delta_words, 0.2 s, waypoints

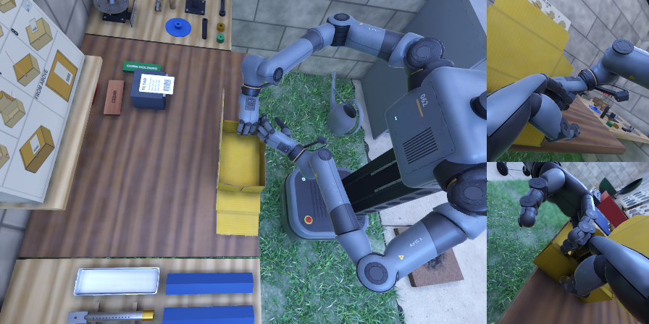R 144 837 488, -9 99 -5, 2 -5 -100, 7, tips 17 37 122, 25 61 124, 6 61 123, -14 60 120. L 223 775 493, -22 26 94, 95 29 14, 40, tips 16 -19 124, 26 -75 125, 6 -76 124, -15 -76 121. Base. Camera 1636, 15 91 38, 99 -16 0

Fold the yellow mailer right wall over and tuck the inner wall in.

R up 1 tipleft 1 open 2t500499501i500501500m500501500r500500501 L left 3 down 15 near 1 tipright 2 open 1t500500500i500500500m500498501r500505500
